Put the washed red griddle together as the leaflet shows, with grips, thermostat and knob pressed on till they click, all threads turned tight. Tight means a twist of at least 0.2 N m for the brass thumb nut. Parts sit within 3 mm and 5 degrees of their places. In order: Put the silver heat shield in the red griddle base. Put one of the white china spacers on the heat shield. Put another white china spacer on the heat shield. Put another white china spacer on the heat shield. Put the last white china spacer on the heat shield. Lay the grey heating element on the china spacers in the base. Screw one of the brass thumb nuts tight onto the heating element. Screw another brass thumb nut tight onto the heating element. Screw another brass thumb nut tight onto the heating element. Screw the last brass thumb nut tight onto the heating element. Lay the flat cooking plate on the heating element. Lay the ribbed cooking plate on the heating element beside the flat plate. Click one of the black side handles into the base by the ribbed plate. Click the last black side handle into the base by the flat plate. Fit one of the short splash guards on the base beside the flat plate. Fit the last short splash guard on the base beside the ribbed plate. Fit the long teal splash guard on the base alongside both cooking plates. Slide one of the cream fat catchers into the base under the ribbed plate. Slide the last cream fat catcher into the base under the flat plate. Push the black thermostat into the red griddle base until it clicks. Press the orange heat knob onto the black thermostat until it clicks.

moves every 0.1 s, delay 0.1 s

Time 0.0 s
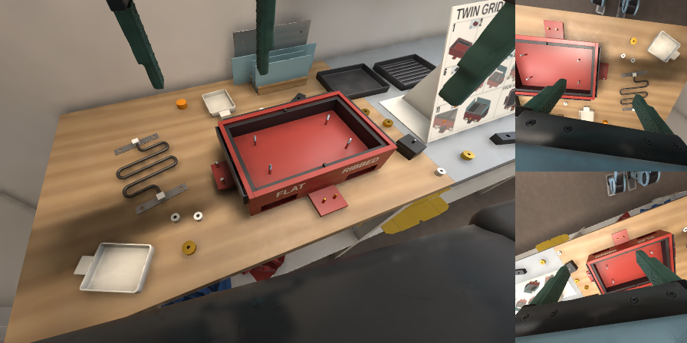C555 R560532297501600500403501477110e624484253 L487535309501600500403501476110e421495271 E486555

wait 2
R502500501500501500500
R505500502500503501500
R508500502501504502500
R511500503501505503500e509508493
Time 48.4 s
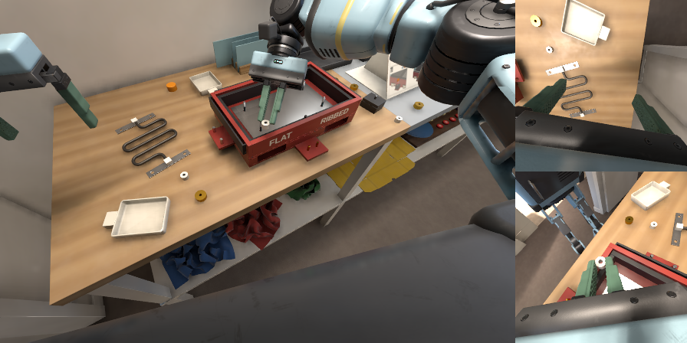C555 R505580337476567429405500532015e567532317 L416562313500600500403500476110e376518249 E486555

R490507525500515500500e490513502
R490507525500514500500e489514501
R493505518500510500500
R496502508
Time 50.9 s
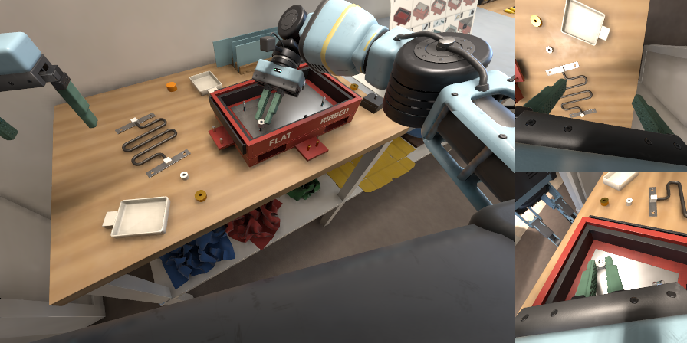C555 R504591349463567435413501550015e559542317 L416562313500600500403500476110e376518249 E486555

R500506500
R500506500
R500505500
R500505500
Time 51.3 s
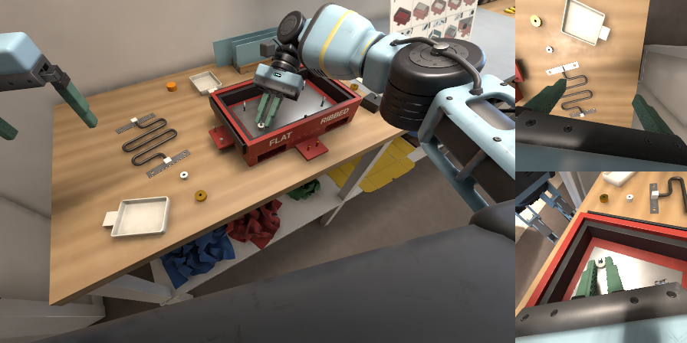C555 R504593349463567435413501550015e559544317 L416562313500600500403500476110e376518249 E486555

R500506500
R500505500
R500500500
hold
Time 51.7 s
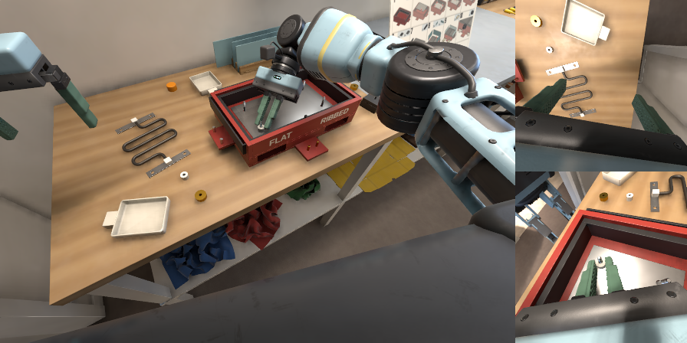C555 R504595349463566435413501550015e558545317 L416562313500600500403500476110e376518249 E486555

hold
hold
hold
hold
R500500500500500500515
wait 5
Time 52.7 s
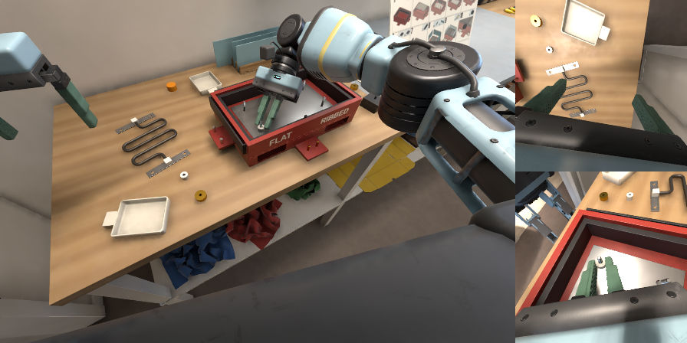C555 R504595349463567435413501550015e559545317 L416562313500600500403500476110e376518249 E486555

hold
R500491500
R500477500
R506467498501499500500
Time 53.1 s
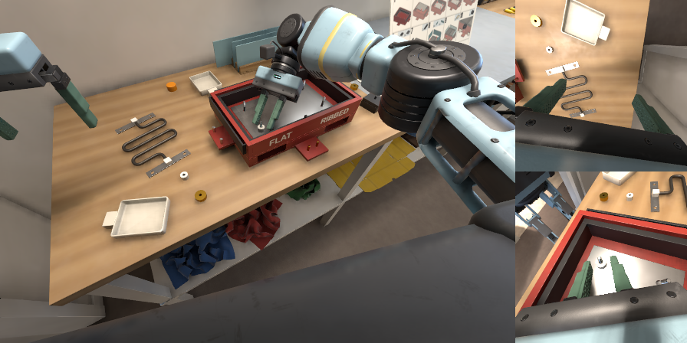C555 R504593349463567435413501550030e559544317 L416562313500600500403500476110e376518249 E486555

R514464494503497499500
R526467492506494499500
R538474490509490500500e543474495
R546482492510488500500e543477492
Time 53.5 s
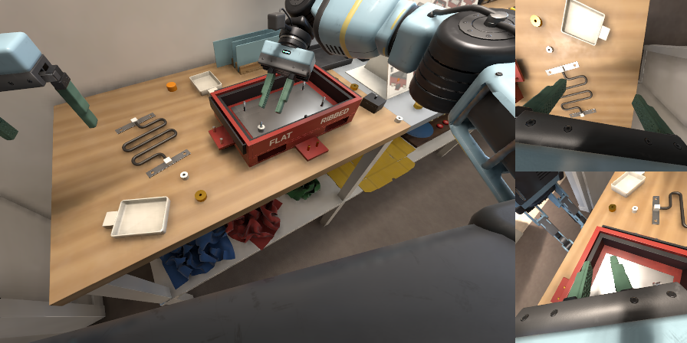C555 R510578347467570437411499546030e569534317 L416562313500600500403500476110e376518249 E486555

R549487496511487500500e540482490
R550493500511487500500e536487489
R550498503511487500500
R550503507511487500500
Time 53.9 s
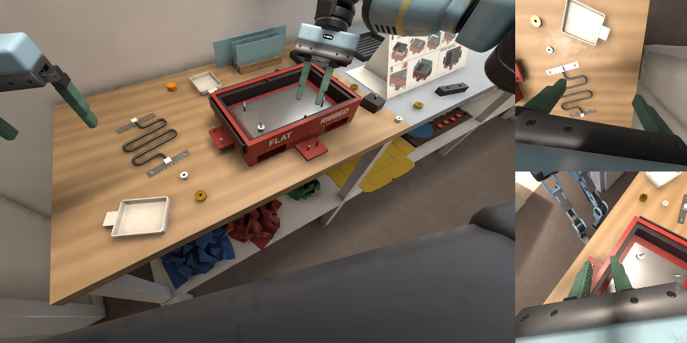C555 R531572345478580445404492527030e588526313 L416562313500600500403500476110e376518249 E486555

R550505510512487500500
R550508511512486499500e527498487
R550509513512486499500e524498488
R549511515512487500500e524500487
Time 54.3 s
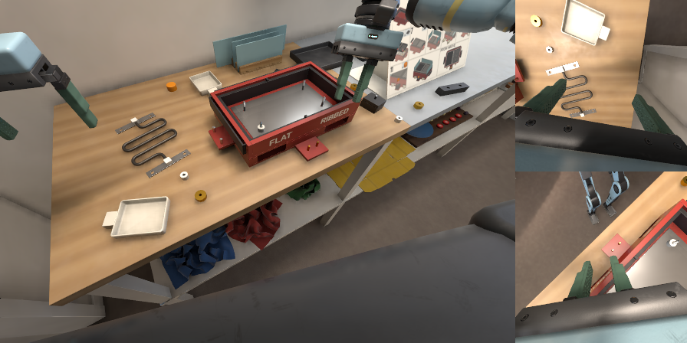C555 R553574349488589457401489506030e601525308 L416562313500600500403500476110e376518249 E486555

R548513516512487500500
R547514517512487500500
R545515518512487500500
R545517520512487499500
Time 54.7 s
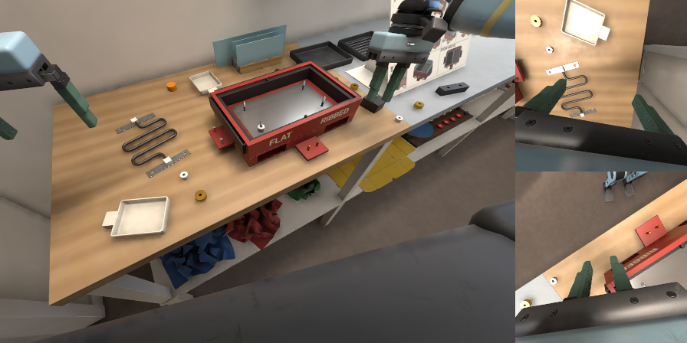C555 R574580356495596472402490484030e611527302 L416561313500600500403500476110e376518249 E486555

R543519521512487499500e514506491
R540520522512488500500e513506491
R537520523511488500500e510508493
R530519520510489500500
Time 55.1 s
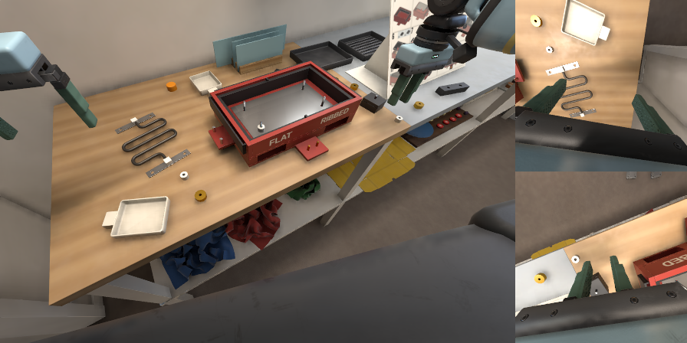C555 R593588365499599489407495464030e618530298 L416561313500600500403500476110e376518249 E486555

R522516515507492500500
R513510510505496500500
hold
hold
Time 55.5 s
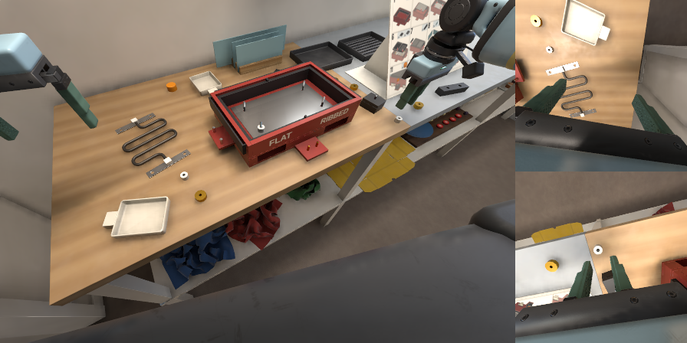C555 R604595372500600500412500452030e620534297 L416562313500600500403500476110e376518249 E486555

hold
R500502499
R502510497499499500500
R504519495
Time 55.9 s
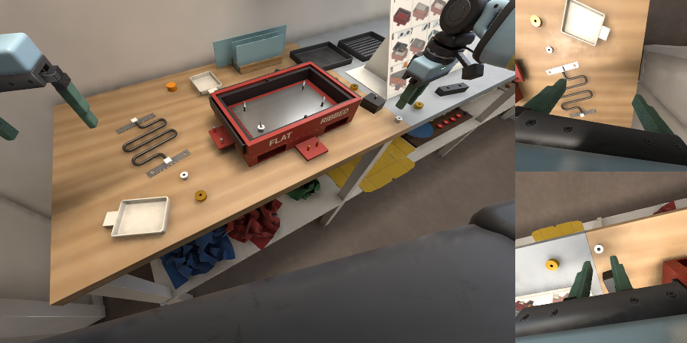C555 R604595372500600501412500452030e620534296 L416562313500600500403500476110e376518249 E486555

R504521495
R503519497
R500516499
R499514500
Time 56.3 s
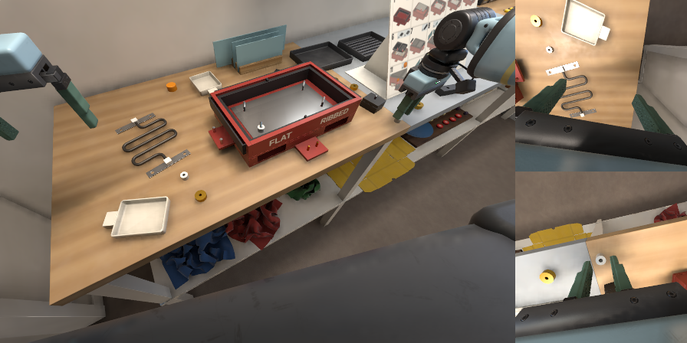C555 R605603370500600500413500451030e621537296 L416562313500600500403500476110e376518249 E486555

R499508500
hold
R500500500
R500500500500500500470
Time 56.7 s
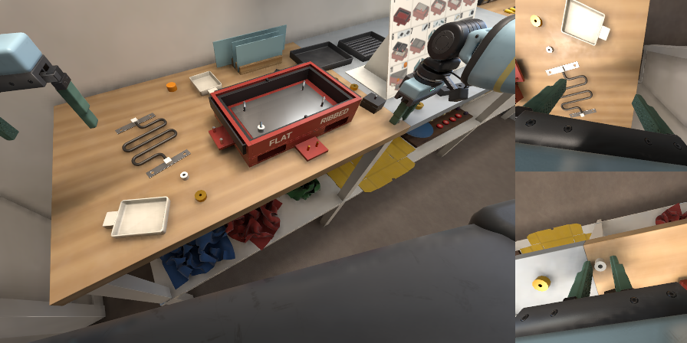C555 R605607370500600500413500451030e621538296 L416562313500600500403500476110e376518249 E486555

hold
hold
hold
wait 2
R498488500
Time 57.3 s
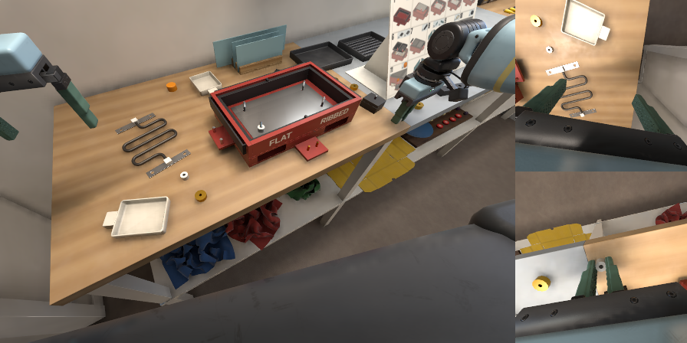C555 R605607370500600500413500451016e621538296 L416562313500600500403500476110e376518249 E486555

R494475501e499487500
R485467502
R475465503
R468465504500500499500
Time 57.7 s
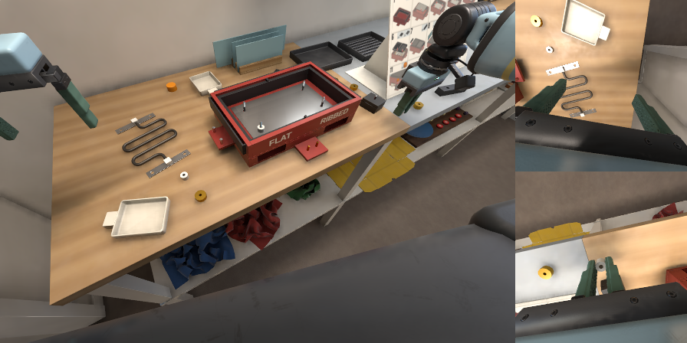C555 R602598370500600500413500451016e620534296 L416562313500600500403500476110e376518249 E486555

R464467504
R461471504
R457474505e478486513
R455480506500499500500e474486515
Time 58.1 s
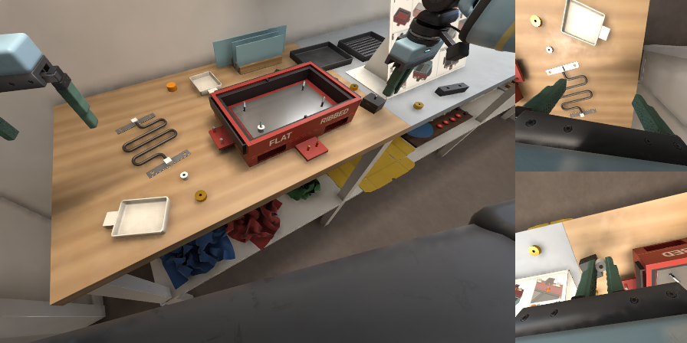C555 R586584372500600500413500451016e614529301 L416562313500600500403500476110e376518249 E486555

R453485508
R452493509
R452502508
R454509506
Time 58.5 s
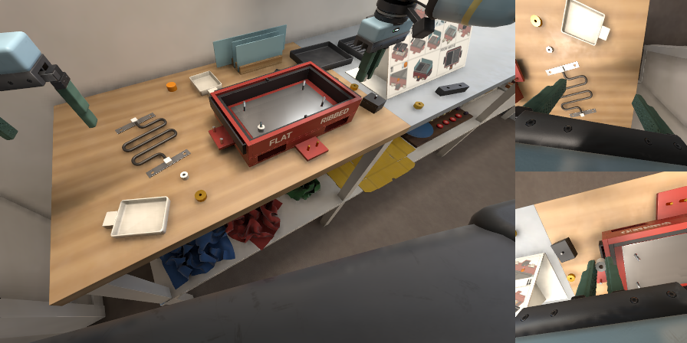C555 R568577375500600500413500450016e601524308 L416561313500600500403500475110e376518249 E486555

R459514504e472503512
R469516501
R479514499
R490509498
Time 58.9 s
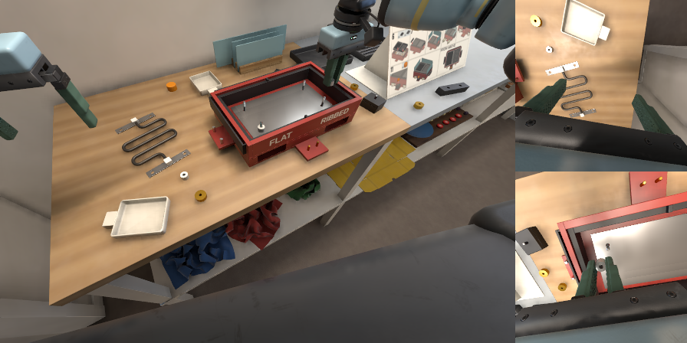C555 R548582377501600500413501450016e589526313 L416562313500600500403500476110e376518249 E486555

R497503499
R500500500
hold
hold
R501501498
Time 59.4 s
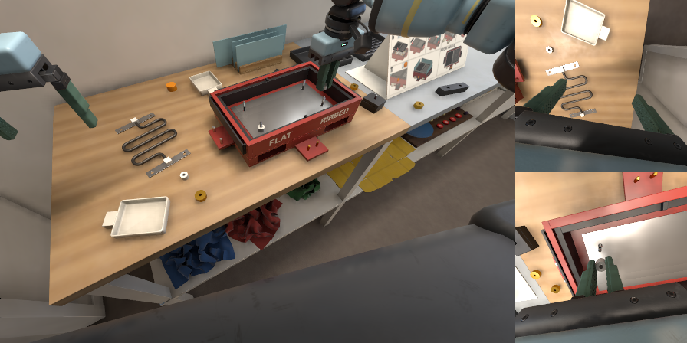C555 R545585377500600500413500450016e588527313 L416562313500600500403500476110e376518249 E486555

R502503497
R503504496
R503504496
R502503496
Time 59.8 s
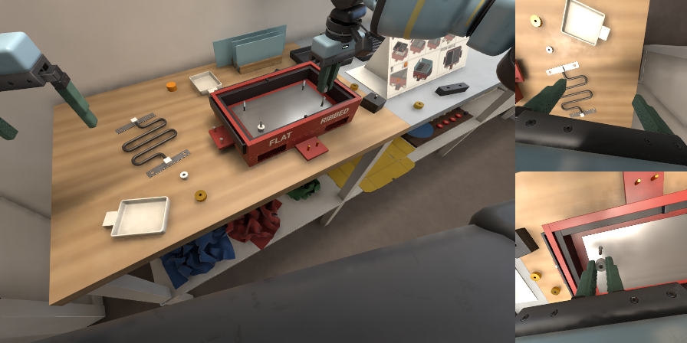C555 R546586376500600500413500451016e590527313 L416562313500600500403500476110e376518249 E486555

R502503496
R502504496
R501505497
R500505499
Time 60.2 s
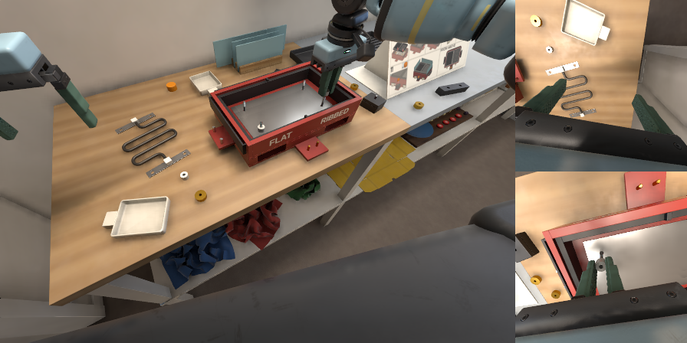C555 R547587374500600500413500450016e592528312 L416562313500600500403500476110e376518249 E486555

R500505500
R500505500
R500506500
R500506500
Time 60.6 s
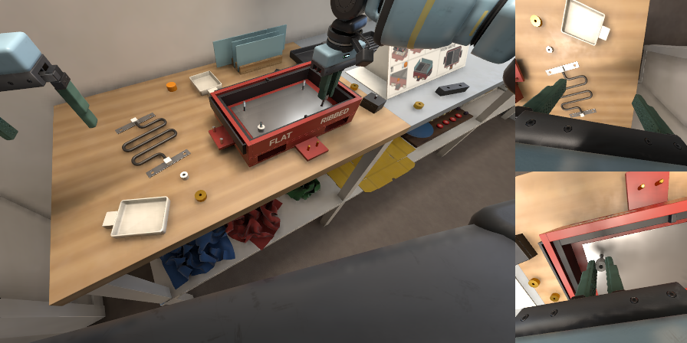C555 R547590373500600500413500450016e593529312 L416562313500600500403500476110e376518249 E486555

R500506500
R500506500
R500505500
R500505501
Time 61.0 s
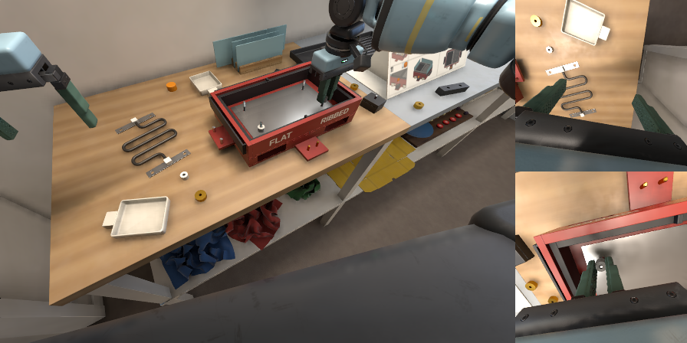C555 R547592373500600500413500450016e593530312 L416562313500600500403500476110e376518249 E486555

R500506501
R500506500
R500506500
R500506500
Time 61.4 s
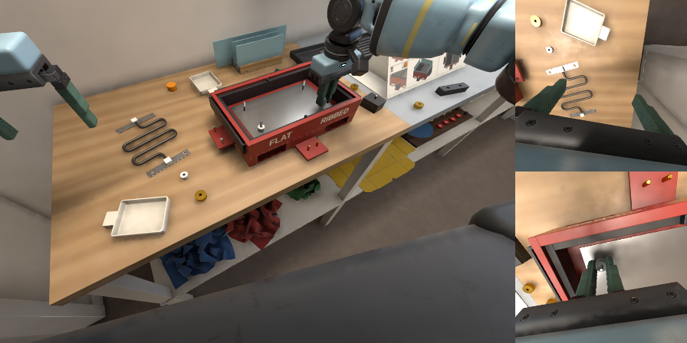C555 R547595374500600500413500450016e593532312 L416562313500600500403500476110e376518249 E486555

R500506500e499498500
Re499497500
R500504500500500500500
R500500501 L500500501
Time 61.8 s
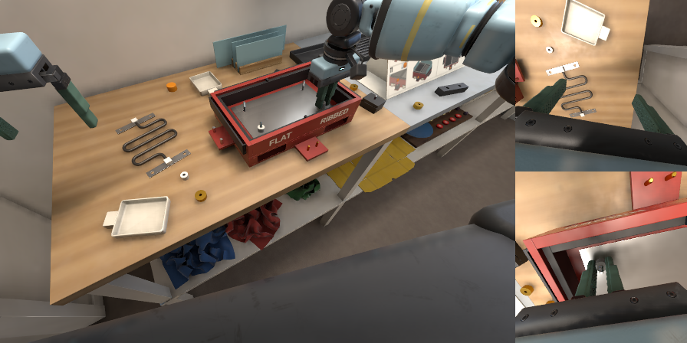C555 R547596374500600500413500450016e592531313 L416562313500600500403500476110e376518249 E486555

hold
hold
hold
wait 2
R500500500500500500514
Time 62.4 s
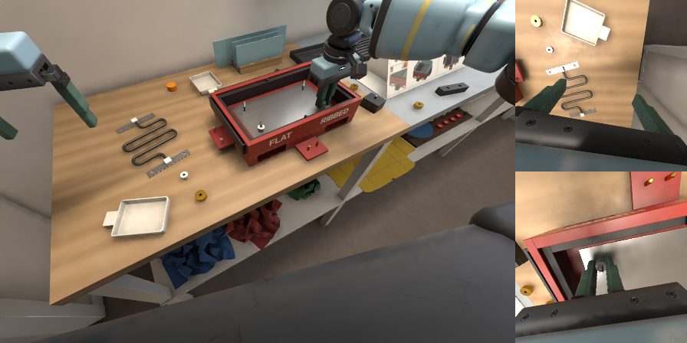C555 R547596374500600500413500450016e592531313 L416561313500600500403500475110e376518249 E486555

hold
hold
hold
hold
R500489500
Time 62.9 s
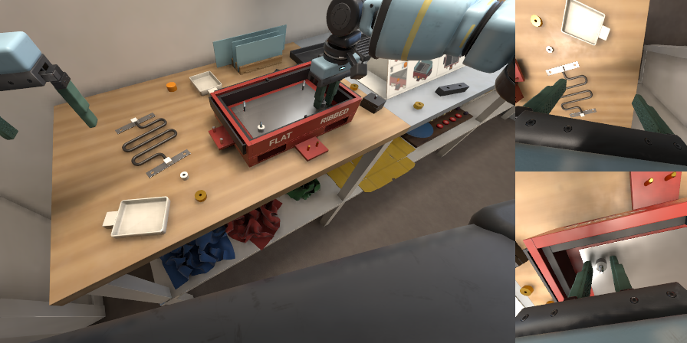C555 R547596374500600500413500450030e592531313 L416561313500600500403500476110e376518249 E486555

R500476500
R500466500500498500500
R500463499500496500500
R500468499500494500500
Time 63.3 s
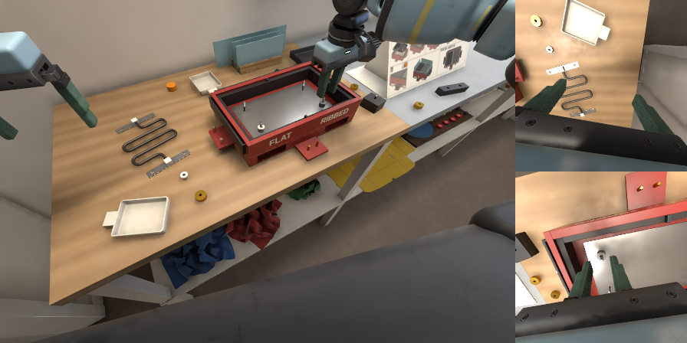C555 R547585374500600500414500449030e592528312 L416561313500600500403500476110e376518249 E486555

R500476500500493500500e498488498
R500487501500495500500e498490498
R500496500e499495499
R500500500e500501500
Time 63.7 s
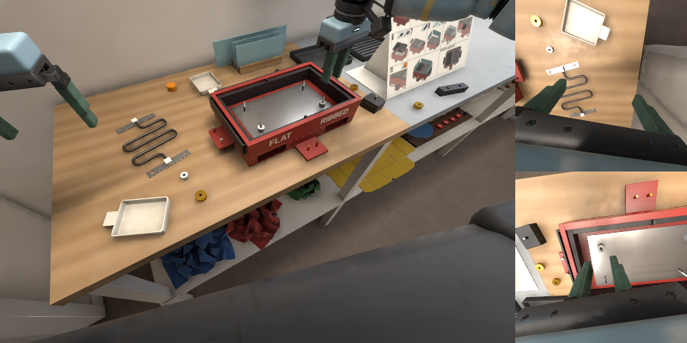C555 R547576374500600500419500442030e592523311 L416562313500600500403500476110e376518249 E486555

hold
hold
hold
B501498506
B502493517
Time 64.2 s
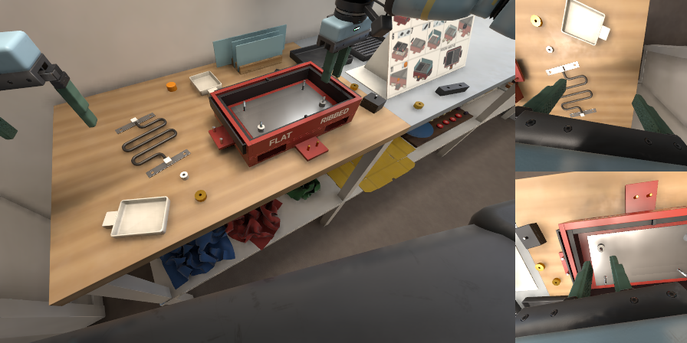C555 R547576374500600500419500442030e592523311 L416561313500600500403500475110e376518249 E486555

B504487532
B506482545
B507477556
B508474563
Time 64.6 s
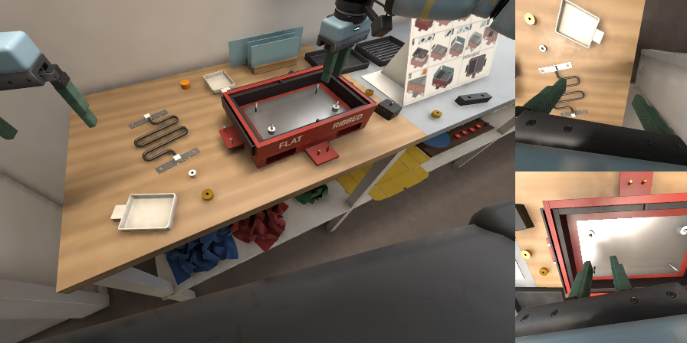C555 R547576374500600500419500442030e592523311 L416561313500600500403500475110e376518249 E486555

B509472570
B510472571
B510472571
B509473567
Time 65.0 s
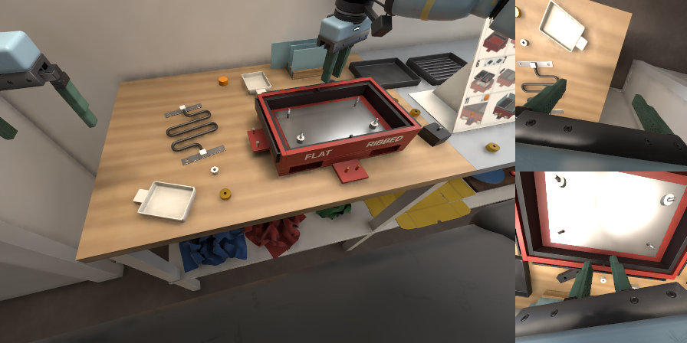C555 R547576374500600500419500442030e592523311 L416561313500600500403500475110e376518249 E486555

B508476560
B507480551
B505484540
B503490526
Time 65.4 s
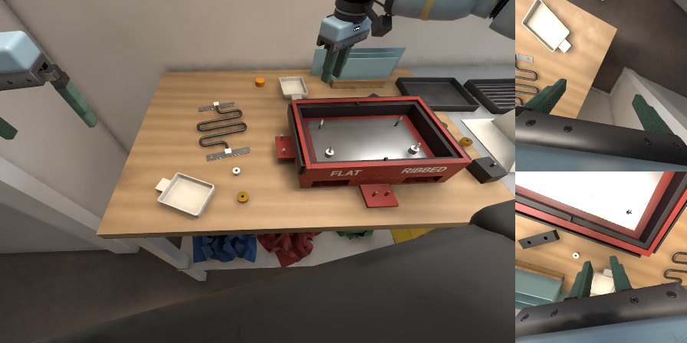C555 R547576374500600500418500442030e591523311 L416561313500600500403500476110e376518249 E486555

B501496511
hold
hold
hold
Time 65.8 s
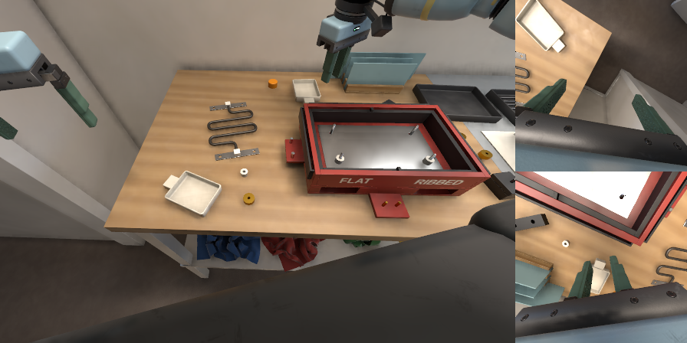C555 R547576374500600500418500442030e592523311 L416561313500600500403500476110e376518249 E486555

hold
R509502505500495500503
R519505510500489500500
R527513514500485500500
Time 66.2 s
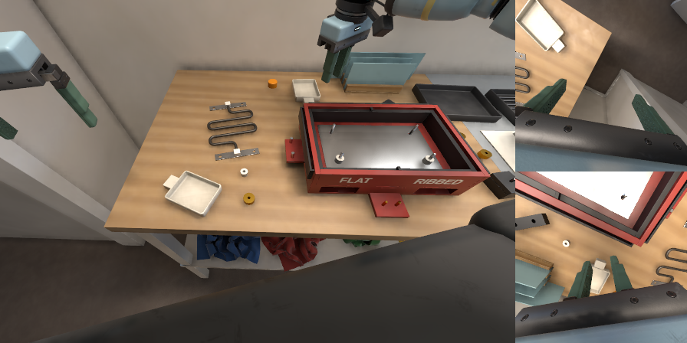C555 R548576374500600500420500439033e592523311 L416561313500600500403500476110e376518249 E486555

R530521517500483500500
R530529517500484500500
R528533516500485500500
R521529512500488500500
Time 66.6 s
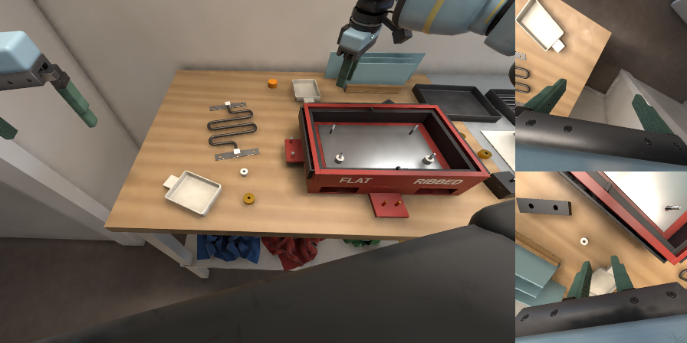C555 R561585381500600500437499422033e594529312 L416561313500600500403500476110e376518249 E486555

R513521508501491500500e498508503
R507511504
hold
hold
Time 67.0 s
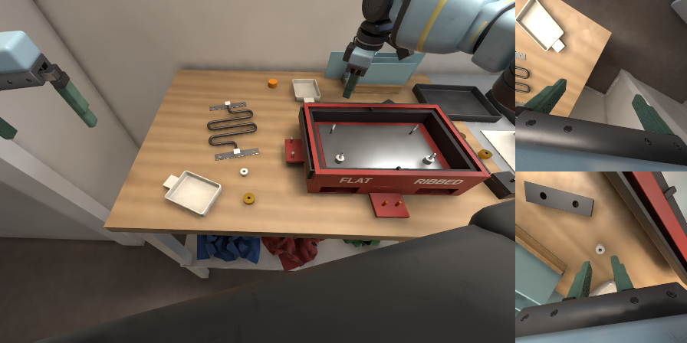C555 R568595385500600500448500414033e593534312 L416561313500600500403500476110e376517249 E486555

hold
R502510499
R504521497500500499500
R504523497
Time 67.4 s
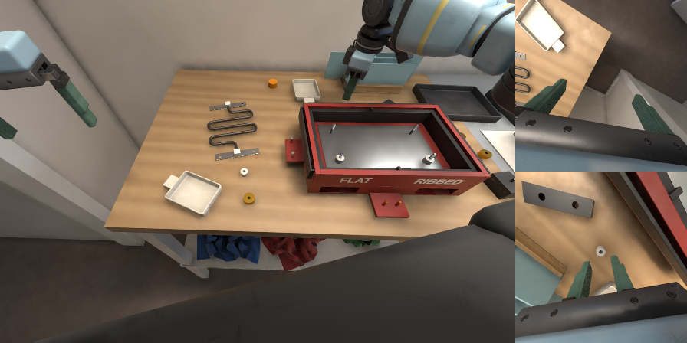C555 R569598384500600500448500415033e594534312 L416561313500600500403500476110e376517249 E486555

R502518499
R500516500
R499514500
R500509500
